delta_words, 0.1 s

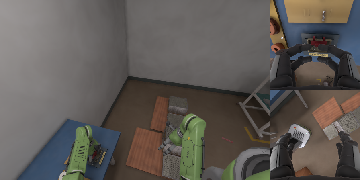R 209 678 296, -20 97 11, 74 7 67, 126, tips 18 -74 147, 18 74 147, -18 74 147, -18 -74 147. L -278 836 281, 3 99 -11, 26 9 96, 15, tips 18 15 131, 18 -17 131, -18 -15 130, -18 15 131. Base. Camera 1690, 0 65 76, 100 0 0

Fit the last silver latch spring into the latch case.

R right 0 L left 42 down 4 away 21 tipaway 3 cw 2 close 1t500500500i500501500m500501500r500500500
